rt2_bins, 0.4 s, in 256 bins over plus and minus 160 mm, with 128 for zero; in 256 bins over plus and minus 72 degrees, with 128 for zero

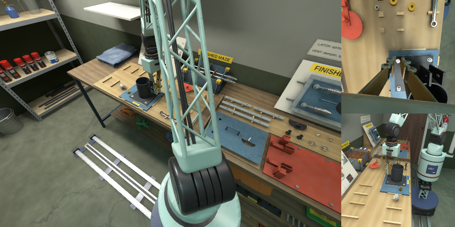R 533 -451 55, -5 2 -100, 16 99 1, 19. Base. Camera 24 145 678, 37 -56 -74, -83 -55 0

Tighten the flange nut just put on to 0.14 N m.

0 128 128 128 131 126 191 228 128 128 128
